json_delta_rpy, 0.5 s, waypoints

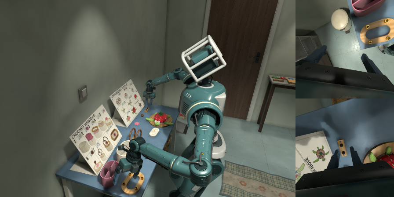R 403 -609 71, 2 -3 -100, -97 25 -3, 33. L 426 417 189, 28 13 -95, -70 -65 -30, 110. Base. Camera 256 1146 1003, 8 -89 -45, -100 -10 2

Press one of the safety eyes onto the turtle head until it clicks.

{"right": {"position": {"x": 6.7, "y": -10.5, "z": -12.9}, "rotation": {"roll": 1.7, "pitch": 0.9, "yaw": -0.2}}, "left": {"position": {"x": -0.1, "y": 0.1, "z": -0.1}}}
